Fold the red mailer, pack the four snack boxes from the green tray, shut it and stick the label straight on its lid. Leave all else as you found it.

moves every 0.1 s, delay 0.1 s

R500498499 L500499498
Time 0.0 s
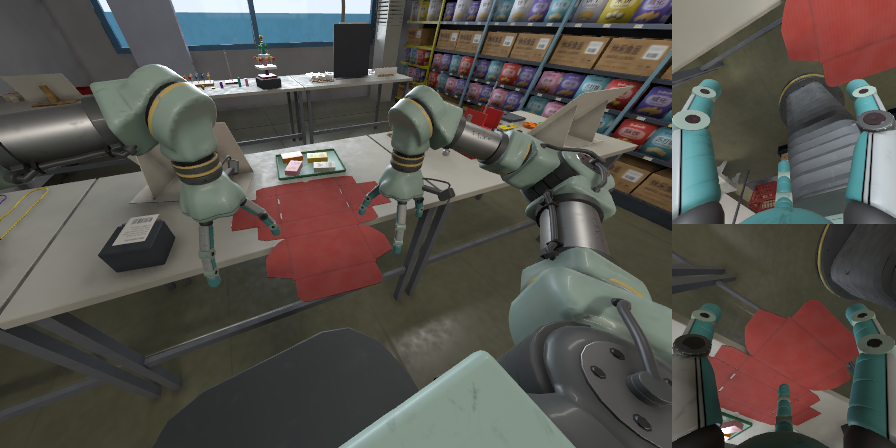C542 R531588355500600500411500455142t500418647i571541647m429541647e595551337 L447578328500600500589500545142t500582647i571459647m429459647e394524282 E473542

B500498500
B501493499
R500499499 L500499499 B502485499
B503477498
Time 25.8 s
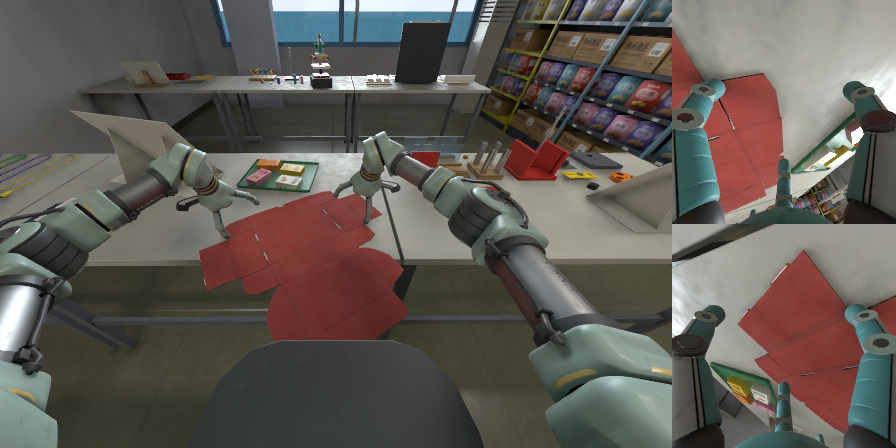C543 R517614410488591539432520430141t500422647i570539646m433539647e563563328 L416614392501592540415479549140t500578647i569465646m432461646e384565306 E500542

R521498514505504502500 L538501478500504499500
R523497513506504503500 L533502479499503499500i494493502
R524497513507504503500 L529502480499502499500
R523497513507504502500i495505501 L525503481499501499500i494492501
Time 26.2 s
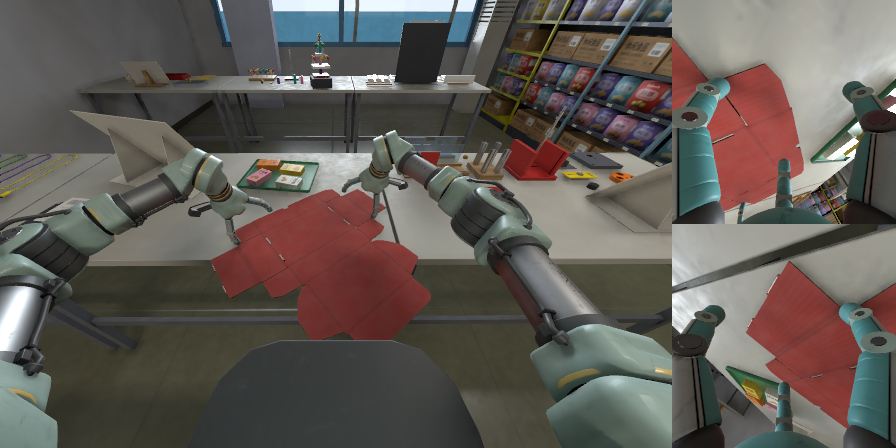C543 R525613416488589544429523433138t500422647i567535647m433539647e564563328 L427614385503592539418479554138t500578647i568467647m432461646e383565306 E500542

R519497512507503502500i496506501 L524503481498502499500i495490500
R515497512507503503500i498505500 L523504481498502499500i496489499
R513497512508502503500 L523504480498502499500i497489499
R512497512508502503500i500503499 L521504481498502499500i498490498
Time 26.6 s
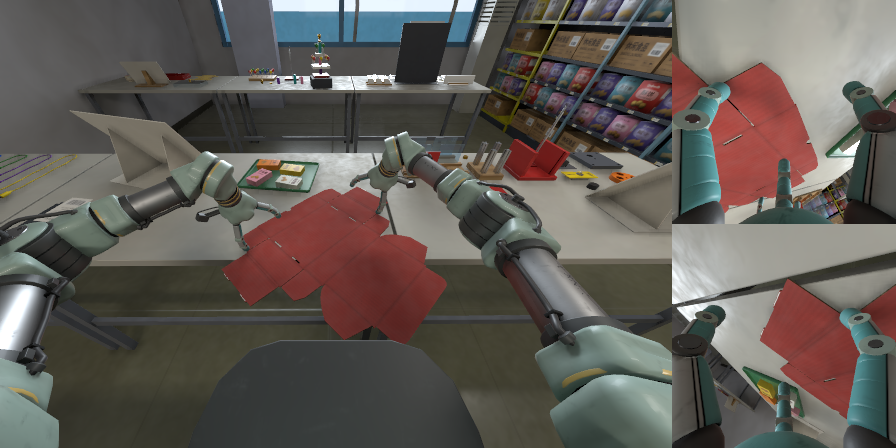C543 R531611421487585551427527438138t500422647i564539648m433539647e568565327 L435614378504593536420481557138t500578647i565463648m432461646e384565306 E500542

R509498508506501502500 L515503487i499491498
Ri502501499 Li501493498
L504502497i501494499
Ri503500500 Li501495499
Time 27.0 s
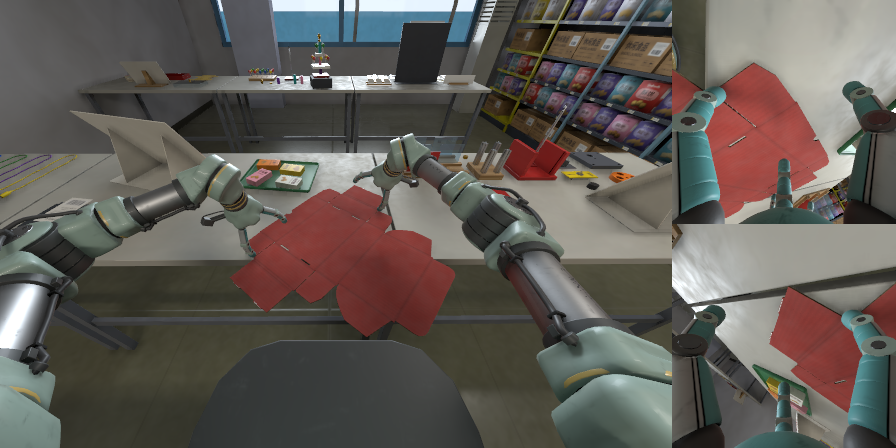C543 R533611424486582556425528440139t500422647i564542647m433539647e570566326 L439615375505594534421483559139t500578647i564458647m432461646e385565307 E500542

R501500499 Li502495499
R501500499i504499500 L503502497i502496499
R500500501503500500500i504499499 L508502492499501500500i503496499
R499499503504500501500i505498499 L515503485498502500500i503497499
R499499505505500501500i504498499 L520504480497503501500i503497499
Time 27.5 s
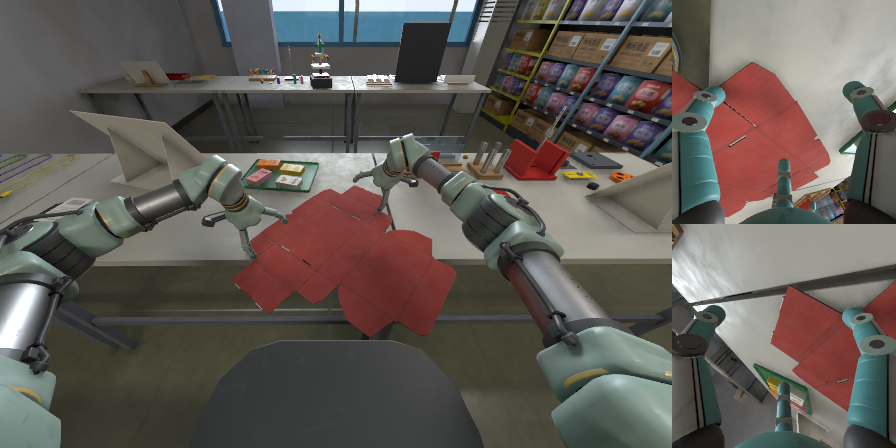C543 R533610424486581557425529440140t500422647i567541647m433539647e570566326 L441615373505594533421483560140t500578647i565457647m432461646e385565307 E500542

R499499506505500501500 L521504479497503501500i503498499
R499500506505500501500i501498500 L521504479497503501500i503499499
R499500506506500501500 L521504479497503500500i503500499
R498500506506500501500i499499500 L521503479497503500500i503501499
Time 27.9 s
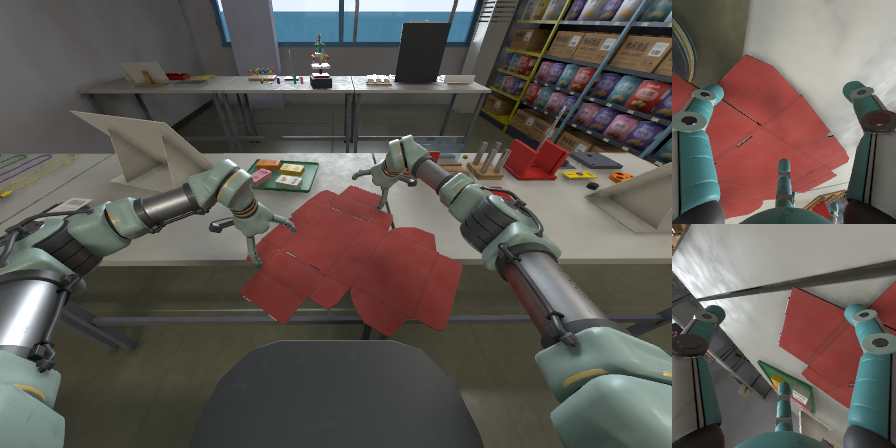C543 R532609427486578560425531442141t500422647i570539646m433539647e569567326 L448616366505596529424485563141t500578647i567458646m432461646e387565309 E500542

R498500506506499502500 L522502479497504500500
R497499506506499502500i499500501 L525501478497505501500i502500500
R495499506506499502500 L529501476497506501500i501500500
R493499506507500502500i499500501 L533502474497506501500i500501500
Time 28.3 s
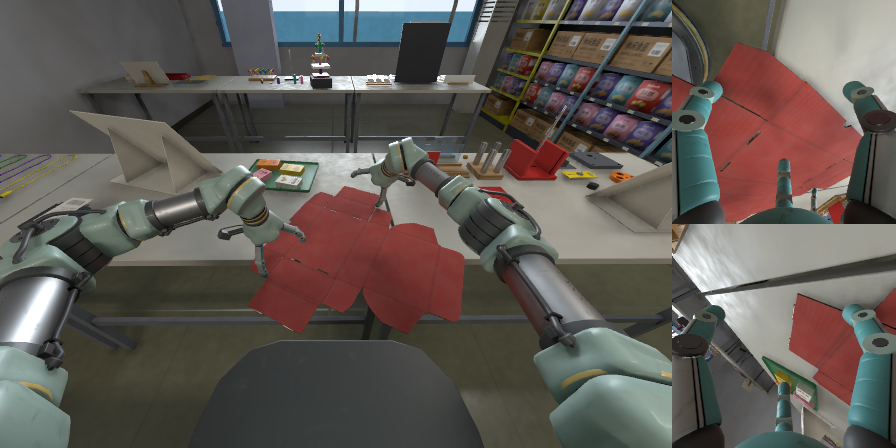C543 R531609429484574565425533443140t500422647i569538646m433539647e569568326 L456617359506597524428487568142t500578647i570459646m432461646e390566311 E500542

R491499505507500502500i499501500 L536502473496507501500i499501501
R491499504507499502500 L537501472496508501500i498501501
R491499504506499501500i500502499 L537501473496508501500
R492499502504499501500 L533500476497507501500i498500500
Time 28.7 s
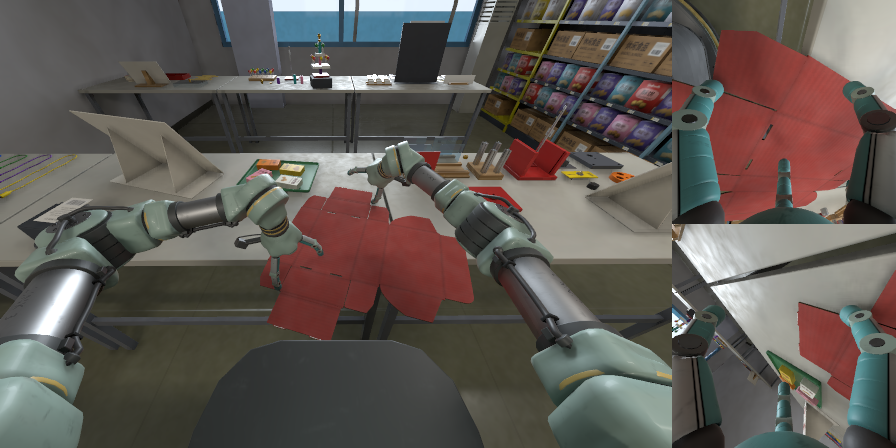C543 R528608432482569570425536445138t500422647i566537647m433539647e568570326 L469618349507598519434490575142t500578647i569461646m432461646e397566315 E500542

R491499501503499501500i502503499 L529500480498506501500i498500500
R492499499 L525499483499506500500i498500500
R492499499502499501500i502504499 L524500484500506500500
R492499499502499501500i502504499 L523499484500505500500
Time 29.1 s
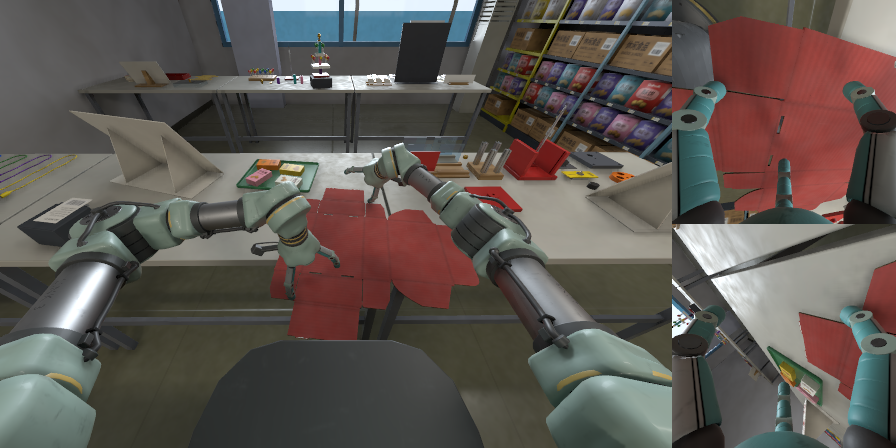C543 R525608432481567571425537445138t500422647i566537647m433539647e566571326 L479618342507598516441491580140t500578647i567462647m432461646e405567320 E500542

R492499499502499501500i503504499 L524500484500505500500i500499500
R493500499 L524499485500505500500
R492500499502500501500 L524500485500506500500
R492500499 L523499485500506500500
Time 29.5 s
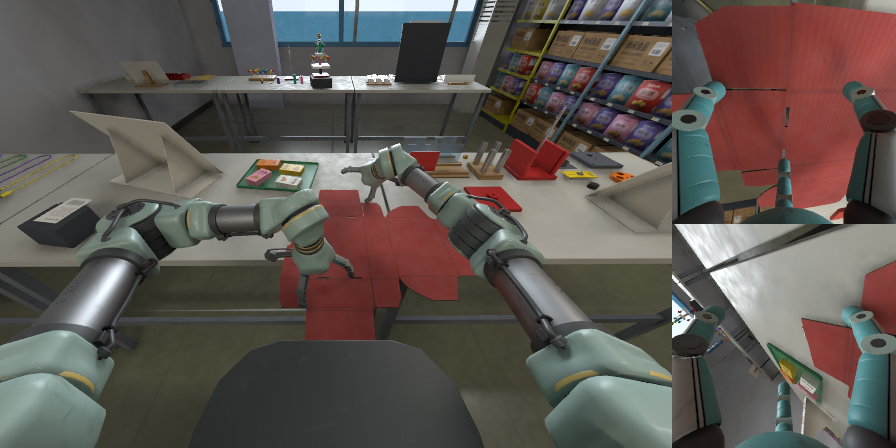C543 R522607433479566572426538445139t500422647i567538647m433539647e565571326 L488619336508598516446491584140t500578647i568461646m432461646e413567322 E500542

R492500499502499501500 L522498485500505500500
R496496500502499501500 L513495488
R500491501502500501500i503504499 L504490492
R504479502503501501500 L497479494
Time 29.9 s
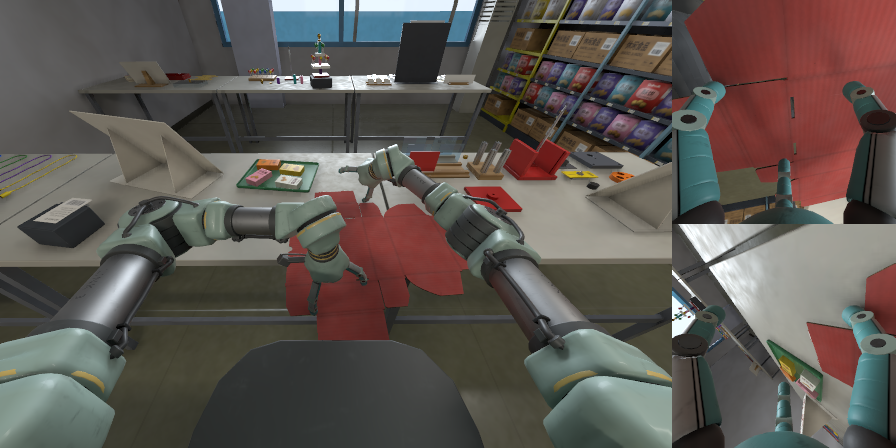C543 R520607433478564573426538444140t500422647i568540647m433539647e563572326 L494618331508598515451491587140t500578647i568461646m432461646e420567325 E500542

R505470499i500500499 L494470498500500499500
R510475485498501500500i498498501 L488474515502498498500
R514489468493502499500i498497501 L482484534505496498500
R519501458490503498500 L477492548507495497500
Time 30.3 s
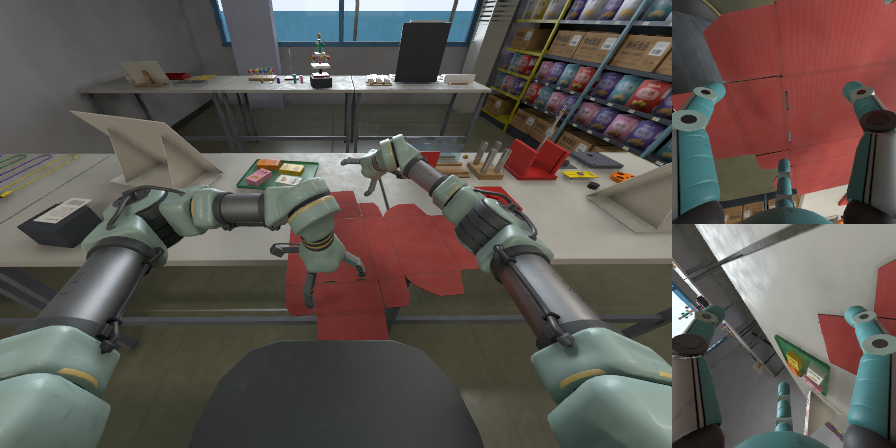C543 R523599431479564574425538446141t500422647i568541646m433539647e567568326 L492610334510598517450490586140t500578647i567461647m432461646e418562325 E500542

R519504455490502497500 L475494552508495497500
R518504455489502498500 L474495553508495497500
R518504454489502498500 L474495552508494497500
R518504454489502498500 L475494552508494497500
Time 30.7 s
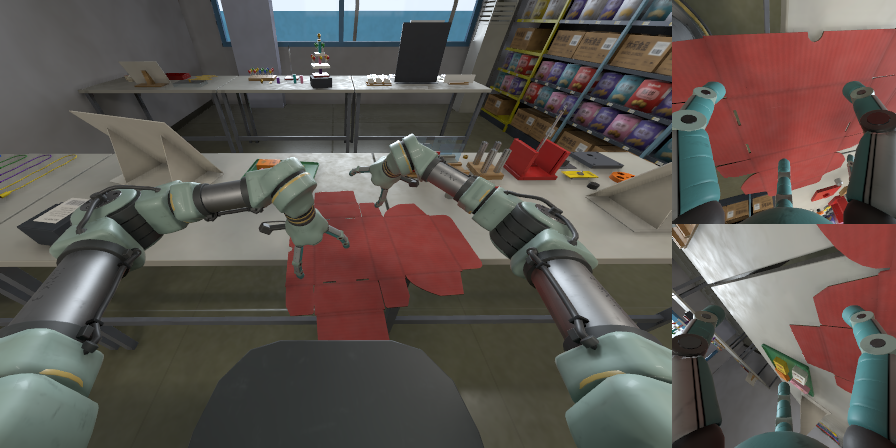C543 R529601415483573566424533444140t500422647i568539647m433539647e582568322 L483608353512596526444485581140t500578647i567461647m432461646e409560322 E500542

R519504455489502498500 L476494551509494497500
R519504456488502498500 L475494552509495497500
R519505456488503498500 L475495551509495497500
R518505455488503497500 L475495552508494497500
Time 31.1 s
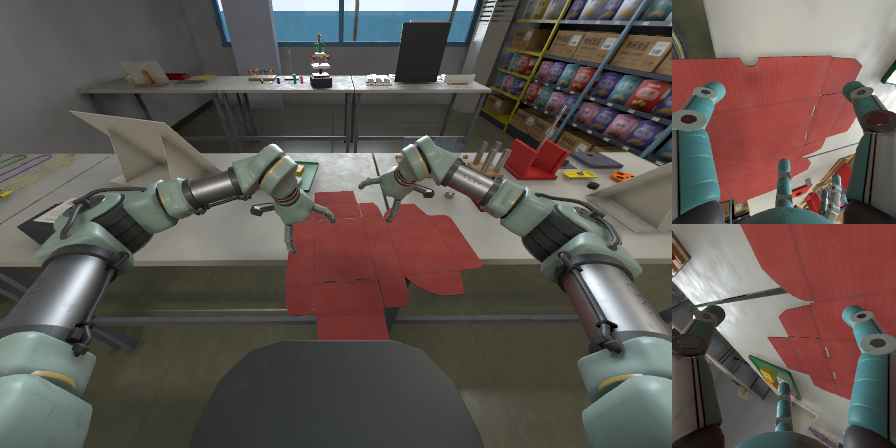C543 R536603399487582556423527442140t500422647i568539647m433539647e593565318 L474606373513592537438479575140t500578647i567461647m432461646e404561320 E500542

R518504455489502497500 L475495551508494497500
R518504456489502498500 L476494552508494497500
R519504456489502498500 L476494551509495497500
R518505456489503498500 L476494551509495498500
